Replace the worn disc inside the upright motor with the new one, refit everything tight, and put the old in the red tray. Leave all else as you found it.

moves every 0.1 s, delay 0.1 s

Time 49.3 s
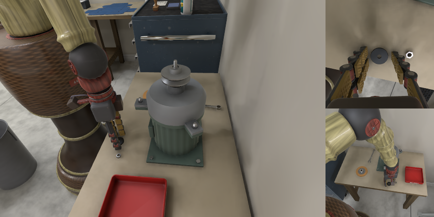C541 R453613345500600500516500401046e423447375

hold
R500492501
R502482501499499500540
R506467501499499500540
R510455501500500500540
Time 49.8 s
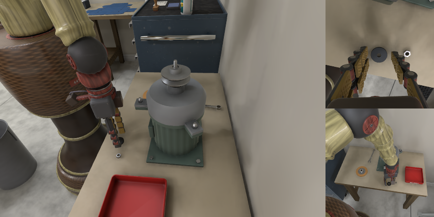C541 R454608345500600500516500401046e422445376

R515445501500500500540
R517440501501500500540
R518439501501500500537
R518438500
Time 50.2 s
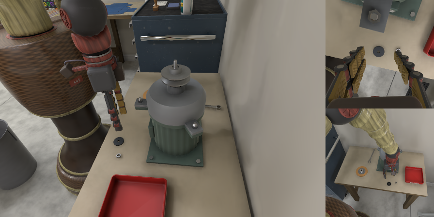C541 R461583345500600500516500401067e416428387

R518438501
R518438501
R519439501
R522441501
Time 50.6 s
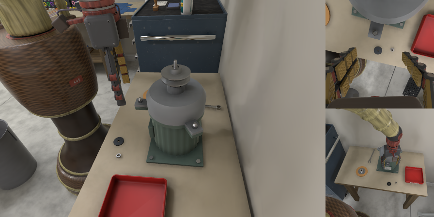C541 R469558345500600500516500401088e410416395

R531447501
R542456501
R551472502
R555485502
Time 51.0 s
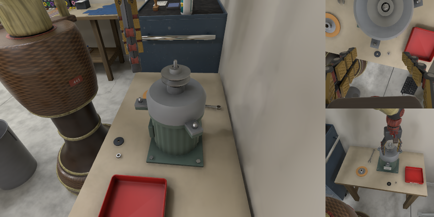C541 R483541346500600500516500401088e411413399

R548498502
R537504501
R521510501
R508513500
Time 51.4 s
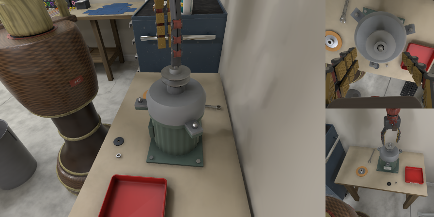C541 R503541346499600500516500401088e424421396

R500510500
hold
hold
R499504500
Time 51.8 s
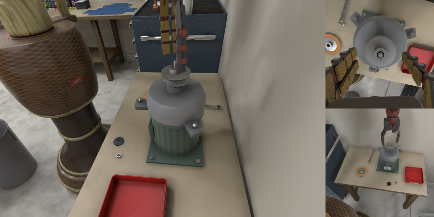C541 R503544346500600500516500401088e425422395

R499510499
R498517499
R498519499
R498516500
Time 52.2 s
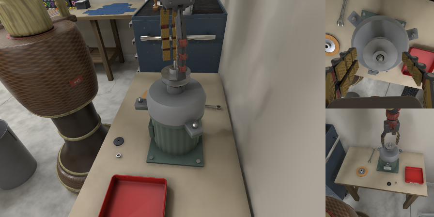C541 R503550346500600500516500401088e427424394

R499510500
hold
R498500500
hold
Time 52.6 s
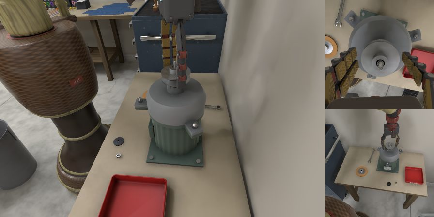C541 R503554346500600500516500401088e428426393

R498499500500500500478
hold
hold
hold
hold
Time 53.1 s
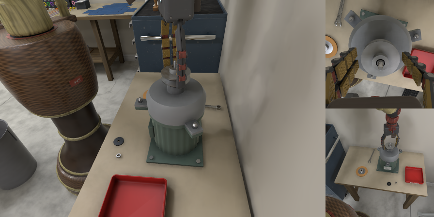C541 R503554346500600500516500401086e428426393

hold
hold
R498498500500500500494
hold
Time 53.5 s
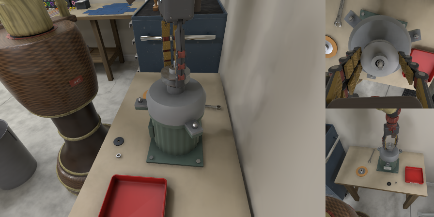C541 R503554346500600500516500401070e428426393

hold
hold
hold
R498491500
R498482500
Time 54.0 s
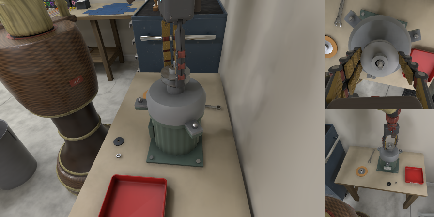C541 R503554346500600500516500401069e428426393

R498469500
R498461500
R498461501
R498467503500501500500
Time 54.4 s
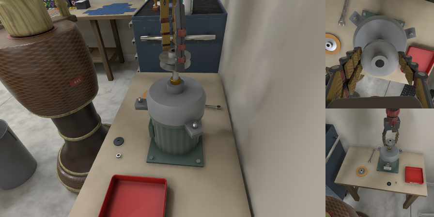C541 R503542346500600500516500401069e425422396

R495480510500501500500
R492492520
R486502534500501500500
R483507543
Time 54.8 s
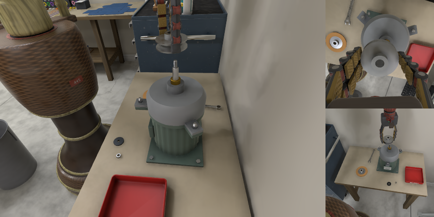C541 R501536352500600500515500401069e421417400

R481515547501501500500
R482522546501501500500
R483529542501502500500
R484533539
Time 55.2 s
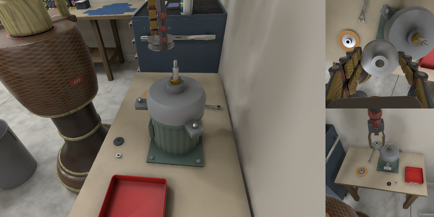C541 R494543371500600499513499401069e416413408

R484534538501501500500
R484534539501501500500
R484533540501502500500
R483534540
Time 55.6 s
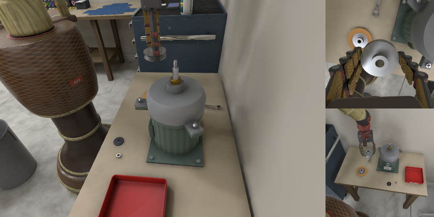C541 R488559388500600500511500401069e417414414

R484534539500501500500
R484534539500501500500
R484534539501502500500
R484534539
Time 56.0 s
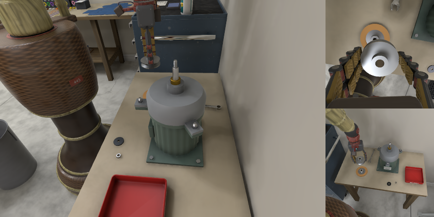C541 R481576407500600499508499400069e423420421

R484534539501501499500
R484534539501501499500
R484534539
R484534539501501500500
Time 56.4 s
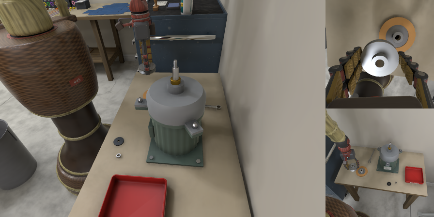C541 R476589421500600499507499400069e428425426

R485535538501502500500
R486535535
R490534524
R494531513
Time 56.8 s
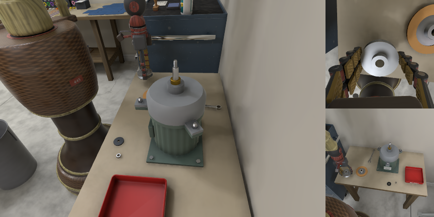C541 R470605436500600499505499400069e436434435

R498522504
R498513500
hold
hold
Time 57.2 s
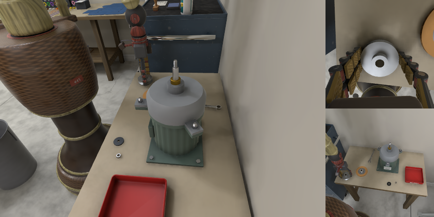C541 R470613438500600500505500400069e441442437

R499498500
hold
hold
hold
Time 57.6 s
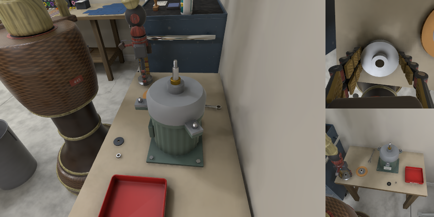C541 R470613438500600500505500400069e441442437

R499499500500500500519
hold
hold
hold
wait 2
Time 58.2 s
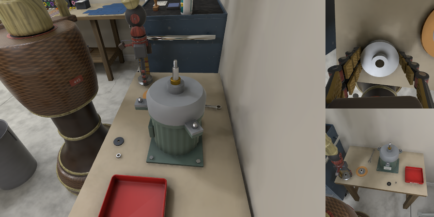C541 R470613438500600500505500400074e441443437

hold
hold
hold
hold
R498490500
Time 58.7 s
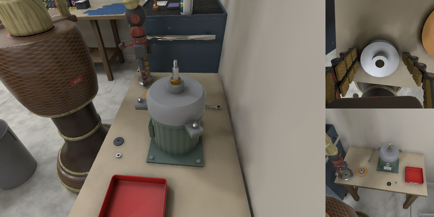C541 R470613438500600500505500400089e441443437

R498482499
R499474495
R500471488500501500460
R501472474500501499460
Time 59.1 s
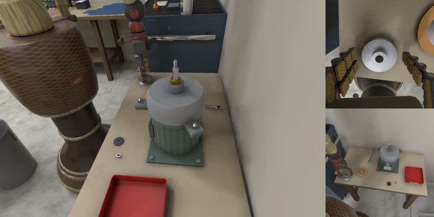C541 R470607438500600500505500400089e438438436

R503474460499502499460
R504474449499502499500
R505472444499502499460
R504471442499502499460
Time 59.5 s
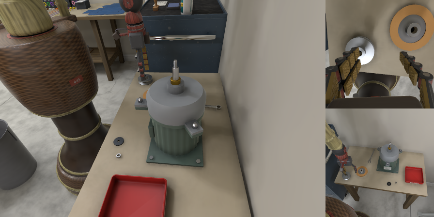C541 R471596423502600500503500400075e431429427

R504470441499502498460
R504470441499502499460
R504470441499503499500
R505471442499503499500
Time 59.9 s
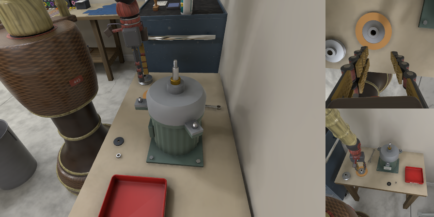C541 R473584399504600500500500400040e423423414

R505471441498502498500
R505470441498502499500
R504470442499502499500
R504472444499502499500
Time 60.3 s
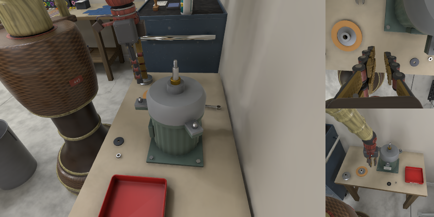C541 R475573375507600500497500400018e416419405

R503476449499502499500
R503487459499502499500
R502500471
R500512484
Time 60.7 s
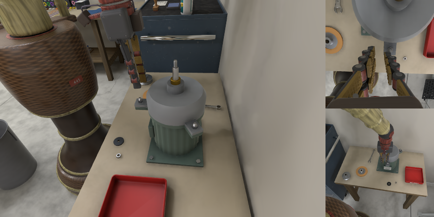C541 R477564354508600500494500400018e413418397

R500515493
R499511499499500499500
hold
hold
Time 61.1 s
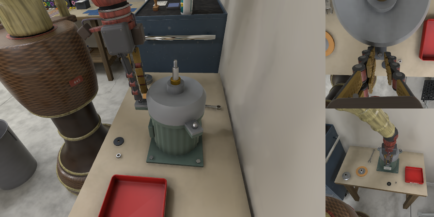C541 R477569349508600499494500400018e416422394

R499498500
hold
R499503499
R499506500
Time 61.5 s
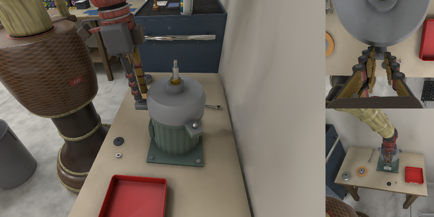C541 R477569349509600499494499400018e416422394

R498508500
R499506500
R498506500
R499504500
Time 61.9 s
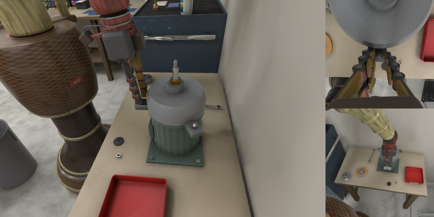C541 R477573349509600499494499400018e417423392

R499502501
R499501500
hold
hold
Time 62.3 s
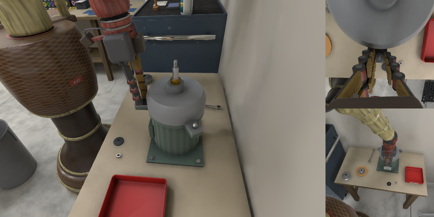C541 R477574349509600499494499400018e418424392

R499501500500500500490
hold
hold
hold
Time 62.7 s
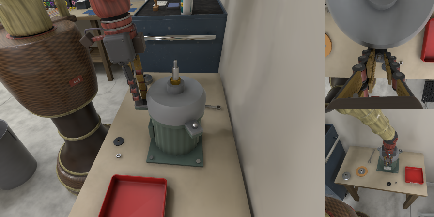C541 R477574349508600499494500400018e418424392

hold
hold
hold
hold
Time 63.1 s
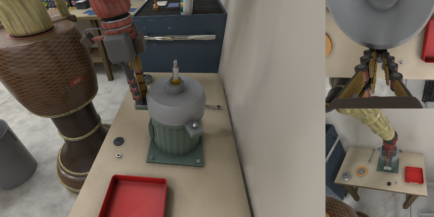C541 R477574349508600499494500400012e418424392

hold
R499500500499500500492
R499500500499497500500
R499500500498480500500
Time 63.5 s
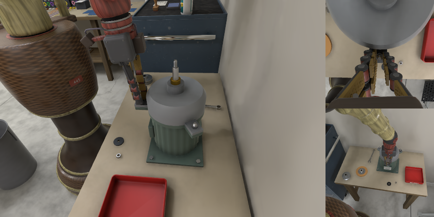C541 R477574349508600499494499400011e418424392

R498500500496460499500
R498500500494449498500
R498499500493447497500
R498499500492447496500
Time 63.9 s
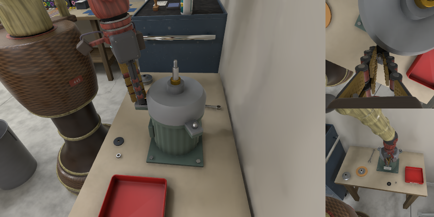C541 R477574349510599499548495412011e417424392

R498499500491448496500
R498499500491447497500
R498499500491447499504
R498499500492447500500
